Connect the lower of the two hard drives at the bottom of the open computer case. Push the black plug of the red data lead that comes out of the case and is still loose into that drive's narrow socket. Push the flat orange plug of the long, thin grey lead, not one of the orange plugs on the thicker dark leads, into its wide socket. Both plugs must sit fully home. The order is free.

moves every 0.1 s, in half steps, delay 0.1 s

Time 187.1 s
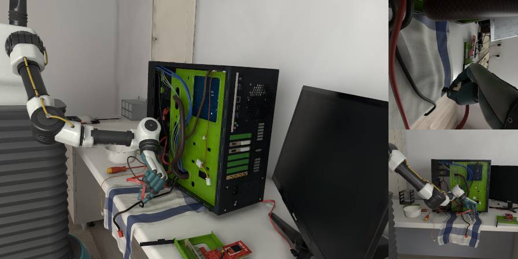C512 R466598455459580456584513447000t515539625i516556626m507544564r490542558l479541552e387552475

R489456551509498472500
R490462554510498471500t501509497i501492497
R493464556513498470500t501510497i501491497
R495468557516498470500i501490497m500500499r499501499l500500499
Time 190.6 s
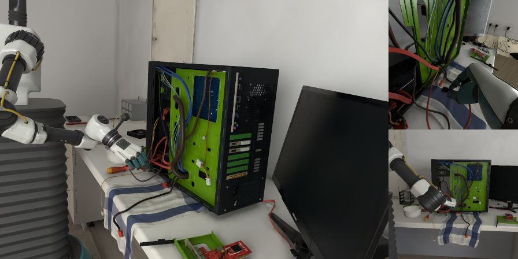C512 R461592497549584525568482429000t515539625i516556626m507544567r490541559l479541554e359544454

R489516519525506485500
R491514523525504485500
R493514527525504485500
R500510532524502487500
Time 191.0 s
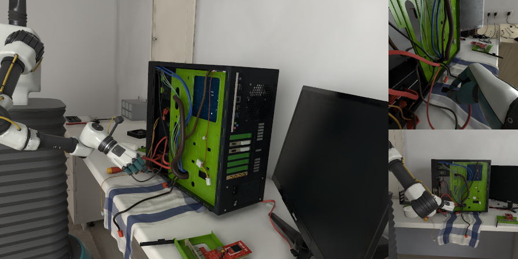C512 R459595501558573536563488424000t515539625i516556626m507544567r490541559l479541554e352549458

R502508536522502489500
R507504539520500492500
R507502539517500497500
R507498532511500498500
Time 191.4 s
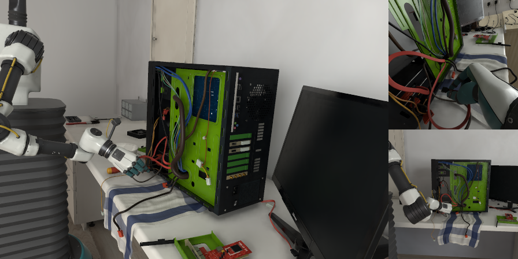C512 R460597508563563545562495422000t515539625i516556626m507544567r490541559l479541554e348556464

R506498523508500498500
R504498515
hold
hold
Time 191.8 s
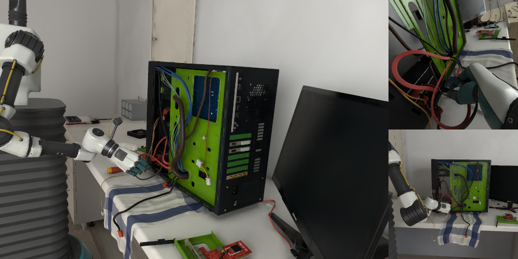C512 R461597513563561549562499421000t515539625i516556626m507544567r490541559l479541554e347560469

hold
R501496506
R503498509
R507498517500502500500
R510498521
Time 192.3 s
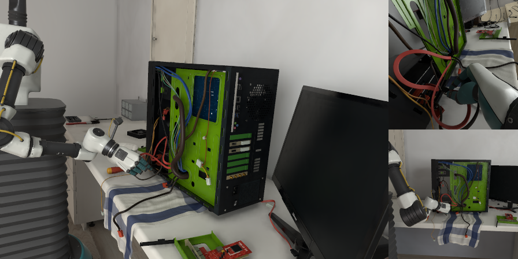C512 R461597513563561549562499421000t515539625i516556626m507544567r490541559l479541554e347560470

R511498522500504500500
R512500521
R514500522
R514498522498502499500
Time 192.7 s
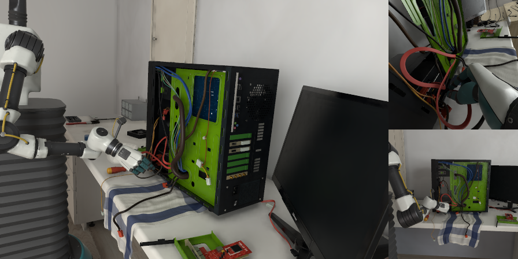C512 R464597517564561547560499420000t515539625i516556626m507544567r490541559l479541554e347565477

R512498518
R510498514500502500500
R509498511
R506498509
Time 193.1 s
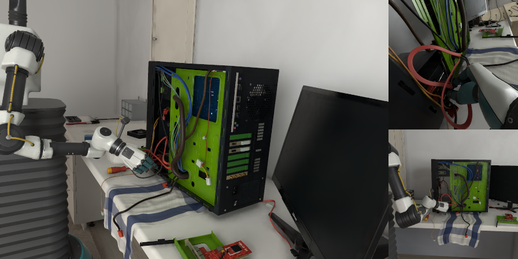C512 R466598520565560547559499419000t515539625i516556626m507544567r490541559l479541554e349568482

R503498507
hold
hold
hold
R501498503498502499500
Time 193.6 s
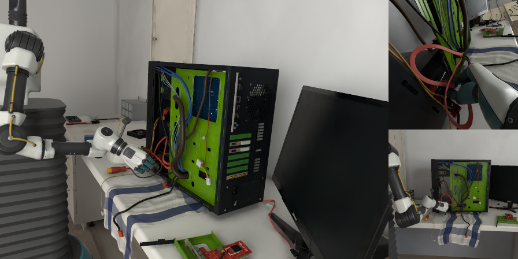C512 R467598521565560547559499419000t515539625i516556626m507544567r490541559l479541554e349569484

R503498507497502498500
R504498508496502495500
R504498508
R505498506
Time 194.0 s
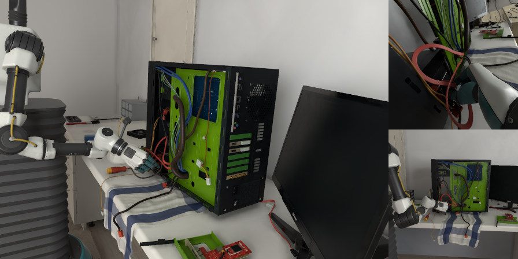C512 R468598522566560545558496419000t515539625i516556626m507544567r490541559l479541554e350569486

R505496506
R505498506
R504498505
R504498505
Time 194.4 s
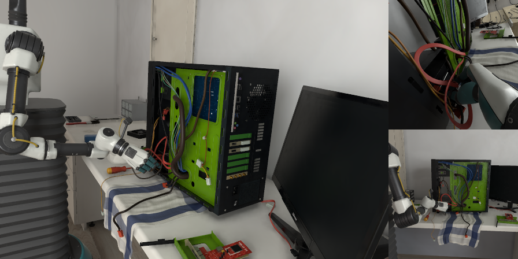C512 R469598523567560545558496419000t515539625i516556626m507544567r490541559l479541554e350570488

R504496505
Ri501493498r500500501
Rt501509497i501491497
Rt501510497i502490497m500500499r500500499
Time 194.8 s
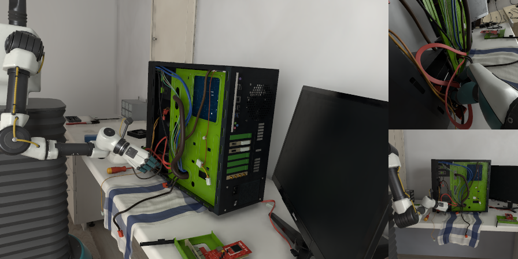C512 R469598523567560545558496419000t515539625i516556626m507544567r490542559l479541554e351570488

Rl500500499
hold
R499498502t501511497
hold
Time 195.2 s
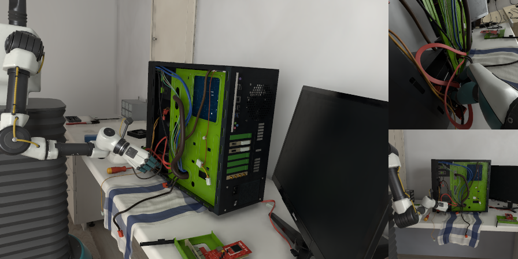C512 R469598523567560545558496419000t515539625i516555626m507544566r490542559l478541553e351570488

hold
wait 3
R501498503
R502498504t501508498i501493498
Rt500508497m500500501r500500501l501500501
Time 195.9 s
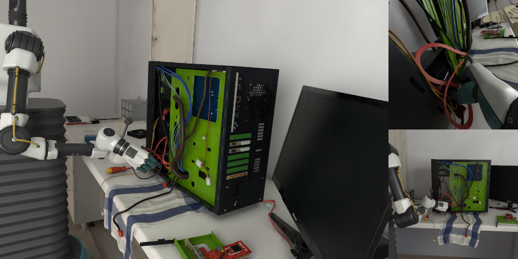C512 R469598523567560545558496419000t515539626i516555626m507544566r490541559l478541553e351570488

R504496505t501509497i501492497
Rt500511497i501490497m500499500
R503498507m500500499r500501499l500500499
R504498508
Rt501511496
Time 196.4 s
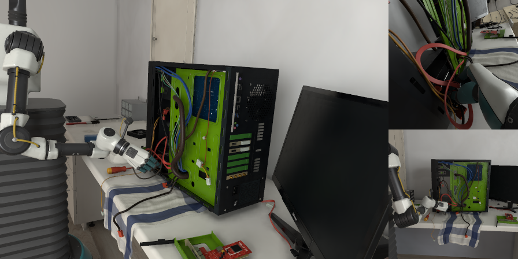C512 R469598523567560545558496419000t515539626i516555626m507544567r490542559l479541554e351570488

R507498507t501512496i502489496
R501498503r500499500l501500501
Rt501512496
hold
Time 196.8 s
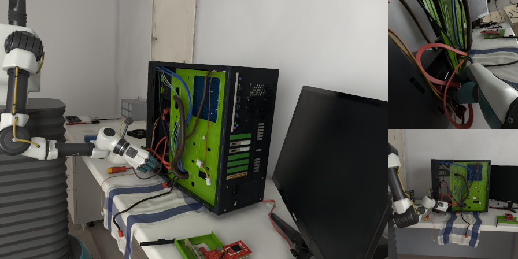C512 R469598523567560545558496419000t515539625i516555626m507544566r490542558l479541553e351570488

Ri502489497
Rm500500501
hold
hold
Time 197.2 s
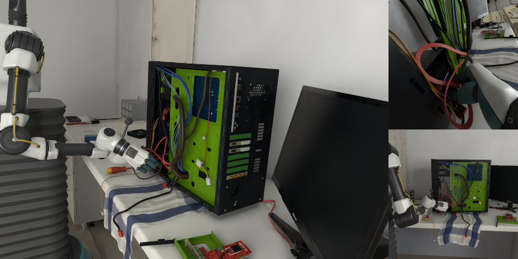C512 R469598523567560545558496419000t515538626i516554626m507544566r490542559l479541554e351570488

R498496503
R496496502
R494496501
R493496500t501514495i502489496m500500499
R491498499t501515495i502488496m500500498r500501499l500500499
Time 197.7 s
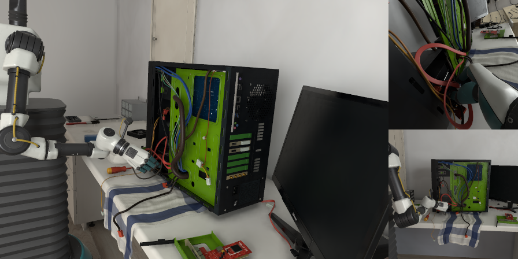C512 R469598523567560545558496419000t515538626i517554626m507544567r490542559l479541554e351570488

R492498497t501516495m500500497r500501498l500501498
Ri501488495
hold
Rm500501499r500501499
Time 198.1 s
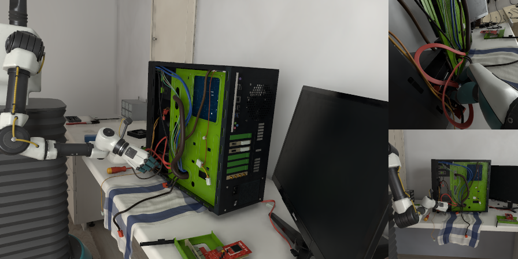C512 R469598523567559545558496419000t515538626i516554626m507544564r490543557l478541552e350570487

R494498498l500500499
hold
R497498501
R499498502
Rt501510497i502491497m500500502r500499501l500499501
Rt500500498i500499498m500499504r500499504l501498506
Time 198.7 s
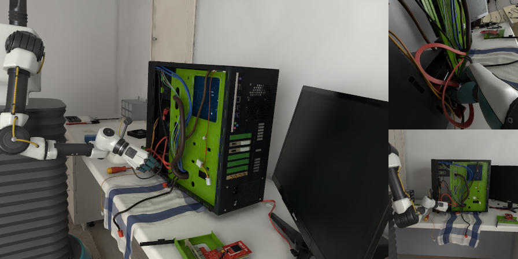C512 R469598523567560545558496419000t515539626i516555626m507545563r490543556l478541551e350570488

Rt500494499i499505499m500499506r500498505l501498505
Rt500493499i499506499m499499509r500498508
R499496502t500493499i499507500m499499508r500498508l500500502
Rt500493500i500503501m499500507r500499507l500500502
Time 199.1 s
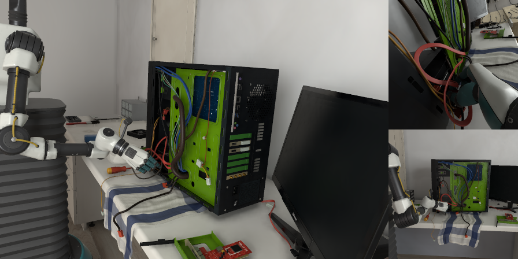C512 R468598523567560545558496419000t515536624i516558625m507544569r490541561l479539556e350570488

Ri500501500m500500505
Rm500500504r500500503l500500502
R502498504t499495501
R502498504500500500500
Rt498495501l501500501
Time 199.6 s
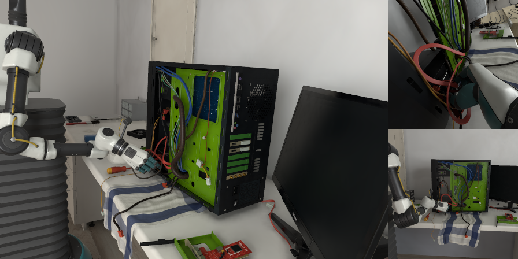C512 R468598522567560544558496419004t516533624i516561625m506543576r490540568l478539559e350570487

Rr500499500
Rt498496501m500501500r500499499
R501496503t499503499i500496499m500500498r500500497l500500499
R496494499t500508498i501492498m500500497r500500497l500500497
R489494495t499500500i500499500m500500499r500500499l500500501
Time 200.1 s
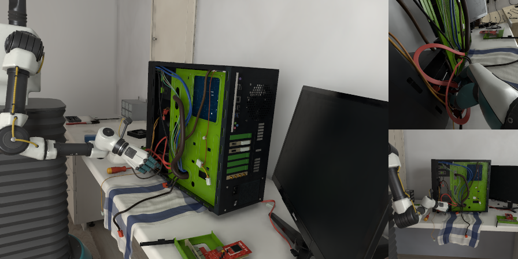C512 R468598522567560544558496419004t516533624i516561625m506543575r490540567l479539559e350570487

R482492490t500502500i501498500m500501498r500500499l501500500
R477486484t499495502i499506502m500501501r500500501l500500502
R472482481501500498500i499504501
R470478480i499504501
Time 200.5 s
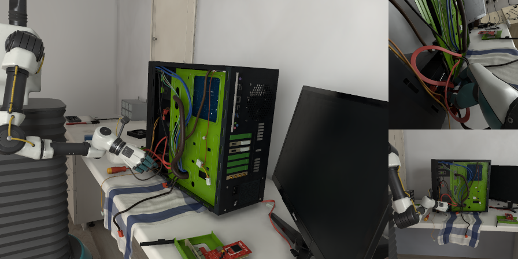C512 R465596520567560544558496419000t515536623i516557625m506544573r490540565l479539559e348568484

R470476480t500498500
R473474479
R474474477
R475474476t500499500i500501500
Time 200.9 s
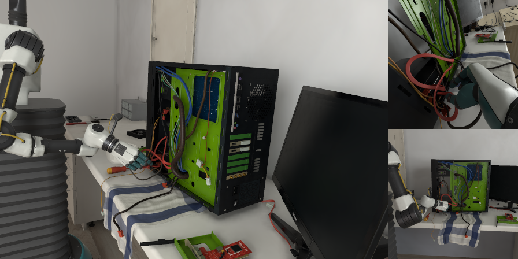C512 R460592516567559545558496419006t515532624i516561626m506544574r490540566l479539560e345563474

R477476474
R478478475
R484482481
R490486490
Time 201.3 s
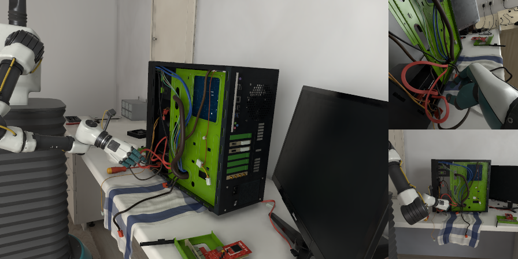C512 R455588510567559545558496419006t515531624i516562626m506544574r490540566l479539560e345554463

hold
R499496502
hold
hold
R501494503
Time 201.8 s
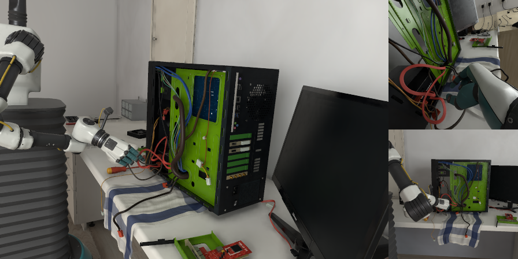C512 R454586509567559545558496419007t515531624i516562626m506544574r490540566l479539560e345551459

R501478503e502480497
R501460503e501466498
R501444503e499452497
R499444502e499452497
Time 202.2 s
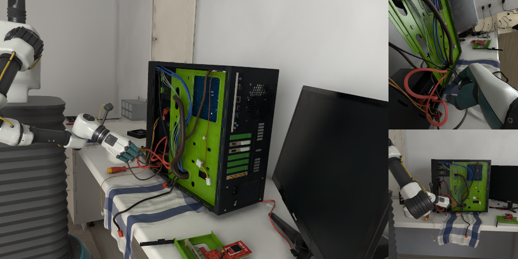C512 R454581509567559545558496419007t515531624i516562626m506544574r490540566l479539560e346548459

R499448502e498454499
R501458503e494460505
R501474503e491472513
hold
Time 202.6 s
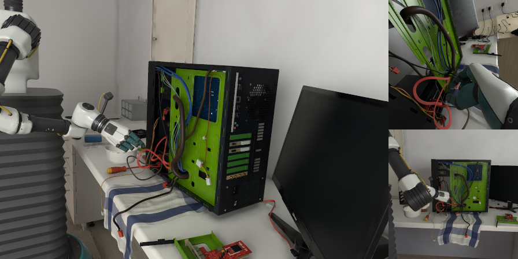C512 R454572509567559545558496419007t515531624i516562626m506544574r490540566l479539560e345539459

hold
hold
hold
hold
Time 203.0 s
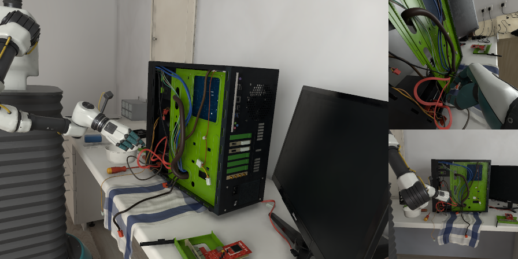C512 R454572509567559545558496419007t515531624i516562626m506544574r490540566l479539560e344538461

R502506497498500503500t500495500i499505500
R502518490495500507500t500484500i499517500
R503532478493500510500t500472500i499528500
R504540469493500514500t500465500i500535499
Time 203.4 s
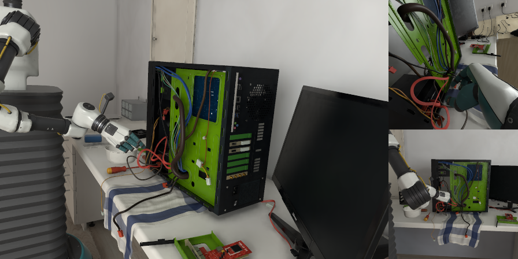C512 R454574507565562544558496419020t515523624i515571626m506544574r490540566l479539560e344538460

R506542463491500516500t500473499i500526498
R506542460490500518500
R504542459490502515500i500504499
R502540458490502515500
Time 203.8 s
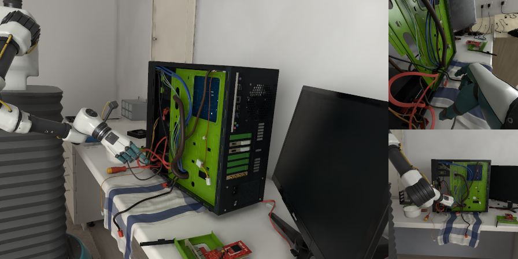C512 R455584499558571540559498419066t515492624i515602624m506544574r490540566l479539560e347535457

R504538456491502516500
R502534455491502516500
R501532452493504514500
R501532450491504513500
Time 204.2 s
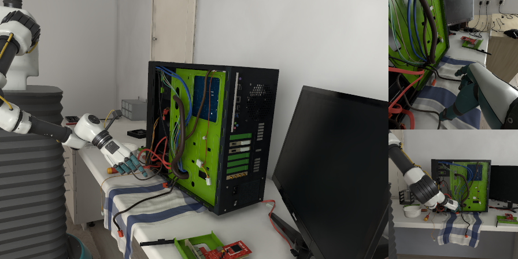C512 R455592490551578535558499418067t515491624i515603624m506544574r490540566l479539560e350532455

R501530450491504513500
R501526450491504513500
R500524447493504514500
R500522447493504514500
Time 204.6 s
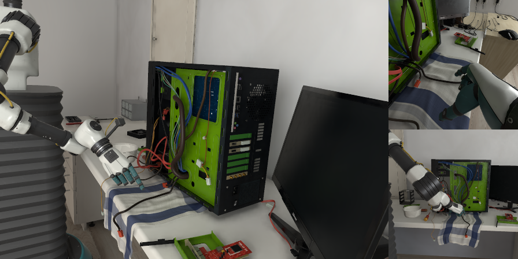C512 R455598479545584529555499417067t515491624i515603624m506544574r490540566l479539560e352529453

R501518450492504512500
R499514456493504510500
R499510463494504508500
R499508470495504507500
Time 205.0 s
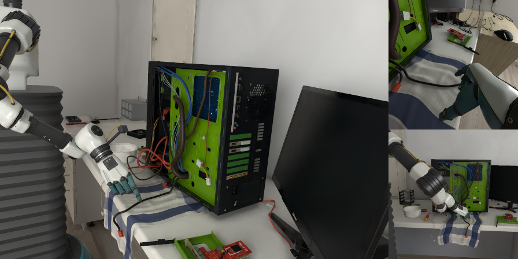C512 R455603469539589525553500415067t515491624i515603624m506544574r490540566l479539560e355525450

R500504478497504505500
R499502484497502505500
R500498493
hold
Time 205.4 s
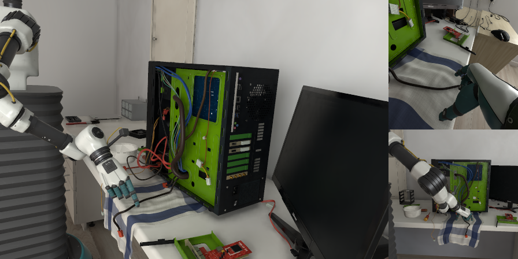C512 R454604464536591522552500414067t515491624i515603624m506544574r490540566l479539560e357524450

hold
hold
hold
hold
R501496503
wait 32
R499502502
R499506502
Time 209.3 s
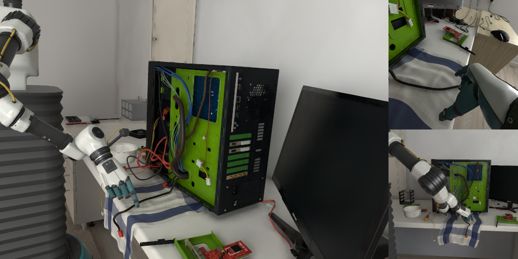C512 R455604464536591522552500414067t515491624i515603624m506544574r490540566l479539560e357524450

R501508503
R501508503
R501508503
R499506502
